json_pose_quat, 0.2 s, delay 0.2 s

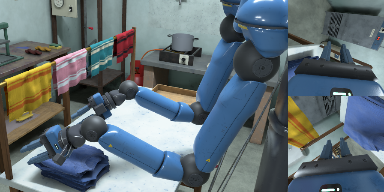R 633 14 197, 79 41 -46, -51 1 -86, 28. L 693 273 207, 88 6 -46, 47 -3 88, 32. Base. Camera 267 1033 759, 11 -91 -39, -99 -14 5
{"right": {"position": [0.633, 0.014, 0.197], "rotation": [0.475, -0.670, 0.529, -0.211], "gripper": 0.028}, "left": {"position": [0.693, 0.273, 0.207], "rotation": [0.341, 0.603, 0.607, 0.389], "gripper": 0.032}, "base": [0.000, 0.000, 0.000]}

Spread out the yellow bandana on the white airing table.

{"right": {"position": [0.640, 0.004, 0.207], "rotation": [0.532, -0.647, 0.484, -0.255], "gripper": 0.034}, "left": {"position": [0.702, 0.255, 0.213], "rotation": [0.381, 0.576, 0.583, 0.428], "gripper": 0.035}}
